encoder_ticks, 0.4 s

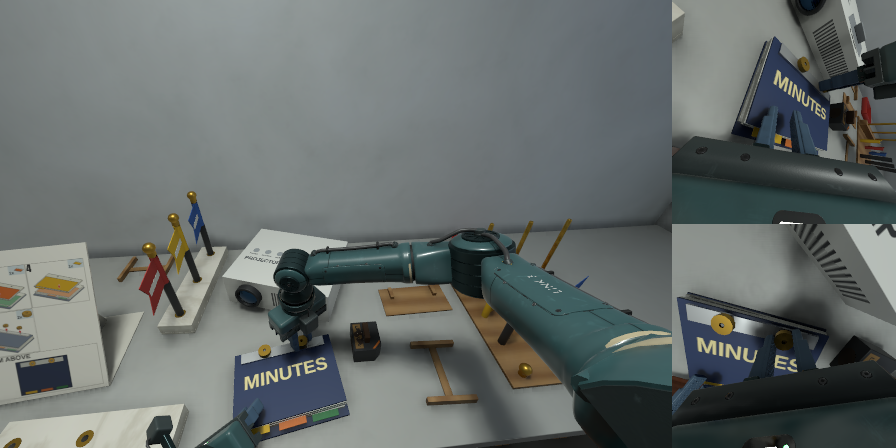R joints 69 25 -91 84 71 -77 -141, 480 -97 51, 1 1 -100, 37 -93 0, 24. L joints 67 32 -125 120 -18 -61 -31, 376 26 50, 68 -46 -57, -5 -81 59, 19. Torso joints 437. Base. Head -22 34. Camera 111 -33 604, 77 -31 -56, -37 -93 0
2830,2337,1010,3004,2860,1169,447,24,2806,2410,621,3415,1839,1350,1693,19,437,0,0,2048,1802,2434

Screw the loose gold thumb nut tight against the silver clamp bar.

2791,2335,1068,3001,2825,1133,973,0,2804,2409,620,3409,1845,1354,1695,21,437,0,0,2048,1802,2434
